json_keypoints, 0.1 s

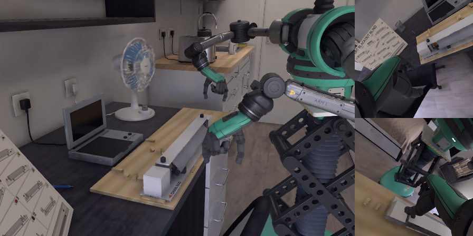R 385 -150 165, 3 -1 -100, -96 27 -3, 44, tips 15 6 124, 15 86 125, 6 43 74, -10 40 66, -21 39 59. L 385 433 162, -2 0 -100, -100 1 2, 44, tips 15 -6 125, 14 -86 126, 7 -44 74, -10 -40 66, -21 -39 59. Base. Camera 440 1130 511, 8 -94 -33, -100 -9 0
{"right": {"points": [382.0, -148.5, 285.3, 416.3, -158.3, 166.3, 354.7, -141.0, 164.3], "thumb": [15.2, 5.9, 124.5], "index": [14.7, 86.4, 125.3], "middle": [6.3, 43.5, 74.1], "ring": [-9.8, 40.1, 66.0], "little": [-21.2, 39.0, 59.2]}, "left": {"points": [387.5, 433.2, 282.1, 353.6, 432.8, 162.6, 417.4, 432.5, 161.6], "thumb": [14.7, -6.4, 124.5], "index": [14.4, -86.5, 125.5], "middle": [6.7, -43.9, 74.0], "ring": [-10.2, -40.1, 66.1], "little": [-21.2, -39.4, 59.3]}, "base": [0.0, 0.0, 0.000]}

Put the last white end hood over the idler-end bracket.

{"done": true}
